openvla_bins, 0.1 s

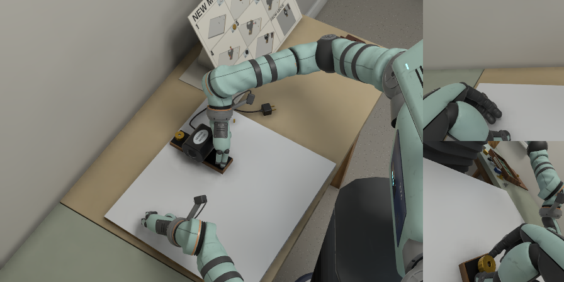R 29 43 1549, -1 59 81, -5 81 -58, 15, tips 13 21 105, 13 60 105, 6 37 63. L -122 183 1469, 0 -6 100, 100 3 0, 20, tips 12 -23 104, 17 -55 105, 3 -56 105. Base. Camera 1336, 0 -58 -82

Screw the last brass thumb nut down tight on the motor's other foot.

128 128 128 128 128 128 38 124 130 128 132 126 128 128 128 128 128 128 128 128 128 128 93 128 128 128 128 128 128 128 128 128 128 128 128
